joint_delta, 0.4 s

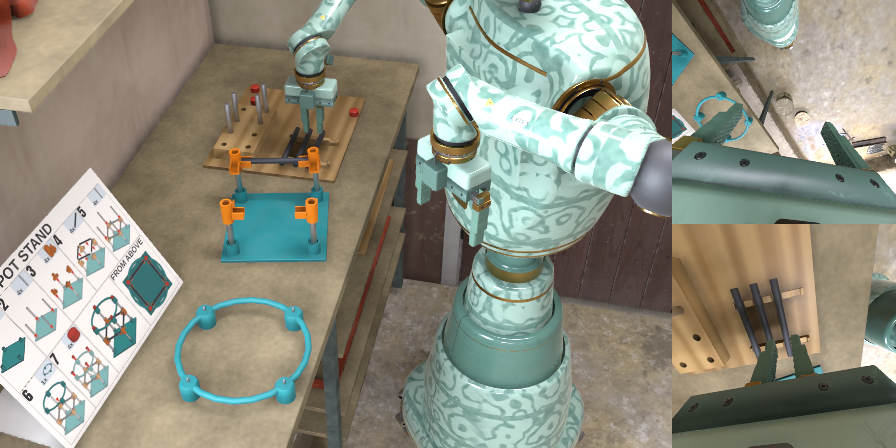R joints 64 93 -91 121 -127 75 136, 287 -441 95, 0 0 -100, -83 56 0, 21. L joints 147 60 -120 131 154 -107 111, 313 253 379, 0 0 -100, -23 97 0, 110. Torso joints 416. Base. Camera 807 1109 1228, -26 -71 -66, -93 37 -4

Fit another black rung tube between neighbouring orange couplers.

R465482471465493429535500 B500500500
